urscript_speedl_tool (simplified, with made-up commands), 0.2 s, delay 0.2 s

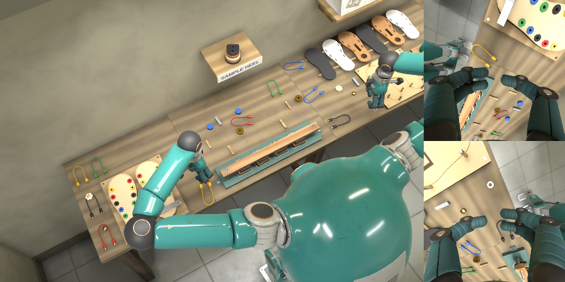R 535 1385 891, 1 100 0, 7 0 -100, 20, tips 0 -20 129, 12 17 130, -12 17 130. L -129 1332 577, 0 100 0, -77 0 64, 19, tips 0 19 129, 12 -17 131, -12 -17 131. Base. Camera 1475, -5 88 47, 100 6 0

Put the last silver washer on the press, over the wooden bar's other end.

right: speedl(in_tool([0.064, -0.021, 0.052, -0.01, -0.01, 0.23]), a=5)
right: rq_move(221)
right: set_thumb([0.000, 0.003, 0.000])
right: set_index([0.000, 0.003, -0.002])
right: set_middle([0.000, 0.008, -0.002])
left: speedl(in_tool([0.000, 0.000, 0.000, 0.00, 0.00, 0.00]), a=5)
left: rq_move(216)
left: set_thumb([0.000, 0.000, 0.000])
left: set_index([0.000, 0.000, 0.000])
left: set_middle([0.000, 0.000, 0.000])
set_base([0.000, 0.000, 0.00])
